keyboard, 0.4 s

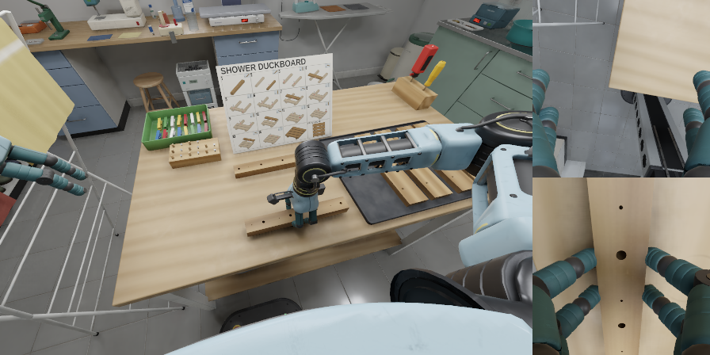R 92 509 257, 0 100 0, -26 0 97, 33, tips 19 -24 130, 19 25 131, -19 25 131, -19 -25 131. L -392 277 173, 0 100 0, 90 0 44, 112, tips 19 66 131, 19 -66 131, -19 -66 131, -19 66 131. Base. Head -14 53. Camera 551, 0 80 61, 100 0 0

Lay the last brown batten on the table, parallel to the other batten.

R> a1 f9 x15
